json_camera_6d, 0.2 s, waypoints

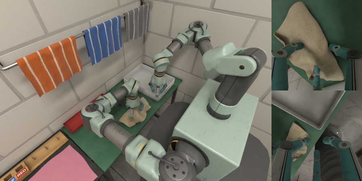R 138 11 933, 3 70 72, 78 43 -45, 39, tips 0 -28 146, 23 14 147, -24 14 146. L -14 139 965, 3 69 72, -78 -44 45, 77, tips 0 45 146, 43 -22 146, -41 -23 147. Base. Camera 1625, -3 -70 -72
{"right": {"position": [0.138, 0.011, 0.933], "rotation": [0.625, -0.573, 0.530, 0.780, 0.432, -0.453], "gripper": 0.039, "thumb": [0.000, -0.028, 0.146], "index": [0.023, 0.014, 0.147], "middle": [-0.024, 0.014, 0.146]}, "left": {"position": [-0.014, 0.139, 0.965], "rotation": [-0.624, 0.572, -0.531, -0.781, -0.436, 0.448], "gripper": 0.077, "thumb": [0.000, 0.045, 0.146], "index": [0.043, -0.022, 0.146], "middle": [-0.041, -0.023, 0.147]}, "base": [0.000, 0.000, 0.000]}

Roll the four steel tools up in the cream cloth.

{"right": {"position": [0.138, 0.011, 0.934], "rotation": [0.625, -0.573, 0.531, 0.780, 0.432, -0.453], "gripper": 0.040, "thumb": [0.000, -0.028, 0.146], "index": [0.024, 0.014, 0.147], "middle": [-0.024, 0.014, 0.146]}, "left": {"position": [-0.012, 0.142, 0.965], "rotation": [-0.625, 0.572, -0.531, -0.780, -0.436, 0.448], "gripper": 0.080, "thumb": [0.000, 0.048, 0.146], "index": [0.041, -0.024, 0.146], "middle": [-0.042, -0.024, 0.147]}, "base": [0.000, 0.000, 0.000]}
